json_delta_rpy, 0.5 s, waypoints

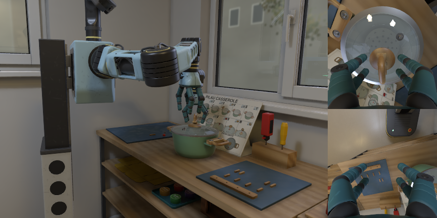R 354 -280 289, 0 0 -100, 0 100 0, 65, tips 19 -41 131, 19 40 131, -19 40 131, -19 -40 131. L 543 19 175, 0 0 -100, -78 63 0, 64, tips 19 40 131, 19 -40 131, -19 -39 131, -19 40 131. Base. Camera -91 -1147 446, 37 92 -16, 93 -37 1

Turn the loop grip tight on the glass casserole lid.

{"right": {"position": {"x": 0.1, "y": -0.3, "z": -0.1}, "rotation": {"roll": -0.1, "pitch": 0.0, "yaw": 0.0}, "thumb": {"thumb_x": 0.0, "thumb_y": -0.2, "thumb_z": 0.0}, "index": {"index_x": 0.0, "index_y": 0.3, "index_z": 0.0}, "middle": {"middle_x": 0.0, "middle_y": 0.3, "middle_z": 0.0}, "ring": {"ring_x": 0.0, "ring_y": -0.3, "ring_z": 0.0}}, "left": {"position": {"x": -0.1, "y": 0.1, "z": -0.6}, "rotation": {"roll": 0.0, "pitch": -0.1, "yaw": 42.6}, "thumb": {"thumb_x": 0.0, "thumb_y": 0.4, "thumb_z": 0.0}, "index": {"index_x": 0.0, "index_y": -0.5, "index_z": 0.0}, "middle": {"middle_x": 0.0, "middle_y": -1.3, "middle_z": -0.2}, "ring": {"ring_x": 0.0, "ring_y": 0.7, "ring_z": -0.2}}, "base": {"forward": 0.1, "left": -0.2, "turn_left": 0.0}}
